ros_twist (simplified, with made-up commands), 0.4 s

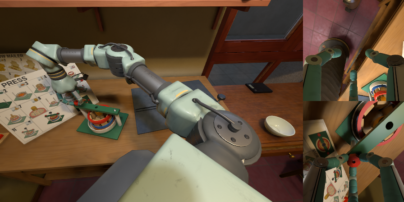R 627 -109 164, -1 1 -100, -69 73 1, 26, tips 0 -21 146, 19 11 146, -17 8 146. L 472 296 218, 0 0 -100, 98 18 0, 60, tips 0 38 147, 33 -19 147, -33 -19 146. Base. Head -49 46. Camera 79 -59 582, 45 -53 -72, -76 -65 0

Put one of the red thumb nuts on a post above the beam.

right_twist: {linear: {x: -0.001, y: -0.005, z: -0.001}, angular: {x: -0.03, y: 0.01, z: -1.60}}
right_gripper: {position: 0.011}
right_thumb: {thumb_x: 0.000, thumb_y: 0.000, thumb_z: 0.000}
right_index: {index_x: 0.000, index_y: -0.003, index_z: 0.000}
right_middle: {middle_x: 0.000, middle_y: 0.000, middle_z: 0.000}
left_twist: {linear: {x: 0.000, y: 0.000, z: 0.000}, angular: {x: 0.00, y: 0.00, z: 0.00}}
left_gripper: {position: 0.060}
left_thumb: {thumb_x: 0.000, thumb_y: 0.000, thumb_z: 0.000}
left_index: {index_x: 0.000, index_y: 0.000, index_z: 0.000}
left_middle: {middle_x: 0.000, middle_y: 0.000, middle_z: 0.000}
cmd_vel: {linear: {x: 0.000, y: 0.000}, angular: {z: 0.000}}
head: {pan: 0.00, tilt: 0.00}
